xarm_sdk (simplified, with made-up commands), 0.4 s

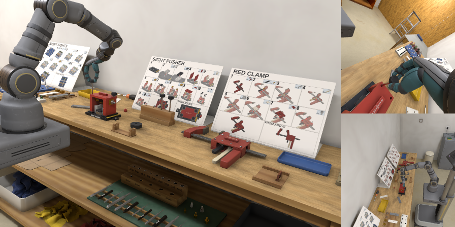R 447 101 167, 2 1 -100, -18 98 1, 17, tips 12 22 105, 21 51 106, 5 52 105. Base. Camera -444 -924 422, 80 53 -28, 57 -82 7
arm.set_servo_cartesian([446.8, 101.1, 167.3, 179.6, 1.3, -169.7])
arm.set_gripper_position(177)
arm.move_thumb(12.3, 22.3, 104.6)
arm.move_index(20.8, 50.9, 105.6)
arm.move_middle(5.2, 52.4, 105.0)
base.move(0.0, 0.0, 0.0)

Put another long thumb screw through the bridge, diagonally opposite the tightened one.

arm.set_servo_cartesian([446.4, 100.7, 152.7, 179.7, 1.2, -150.5])
arm.set_gripper_position(20)
arm.move_thumb(14.3, 37.5, 100.5)
arm.move_index(19.1, 43.1, 103.0)
arm.move_middle(5.5, 46.2, 102.2)
base.move(0.1, -0.1, 0.0)
